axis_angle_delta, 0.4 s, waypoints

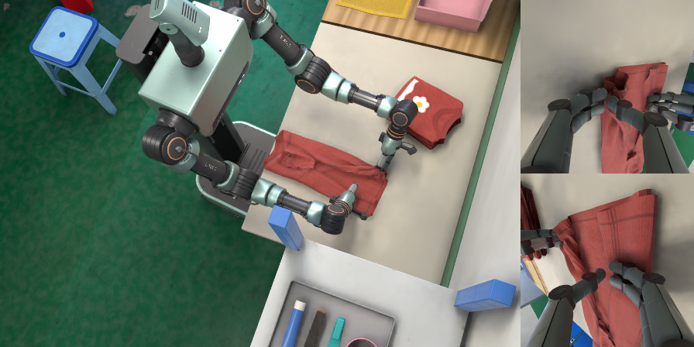R 546 -39 28, -1 62 -78, -5 -78 -62, 4, tips 0 -11 146, 12 10 146, -12 10 146. L 594 84 26, -3 -53 -85, -6 -85 53, 0, tips 0 7 141, 12 -8 143, -12 -10 144. Base. Camera 709 -450 1695, -27 19 -94, 88 46 -16

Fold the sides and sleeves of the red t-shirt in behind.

right position: 0.0 0.0 0.0; gripper: 0.4; thumb: 0.0 0.0 0.0; index: 0.0 0.1 0.0; middle: 0.0 0.1 0.0
left position: 0.0 -0.2 0.2; thumb: 0.0 -1.8 -0.9; index: 0.0 1.5 -0.6; middle: 0.0 1.6 -0.5
base: 0.0 0.0 0.0
